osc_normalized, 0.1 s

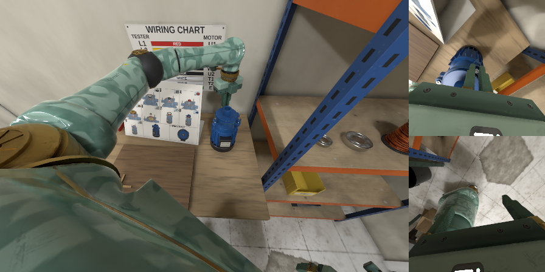R 258 -288 -13, 0 -1 -100, -12 -99 1, 110. L 590 270 212, 0 0 -100, 89 -46 0, 9. Base. Head 36 50. Camera 120 45 593, 52 38 -77, 59 -81 0

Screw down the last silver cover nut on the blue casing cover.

[0.000, 0.000, 0.000, 0.000, 0.000, 0.000, -1.00, 0.004, -0.006, 0.000, 0.003, 0.001, -0.345, 1.00, 0.000, 0.000, 0.000, 0.000, 0.000]
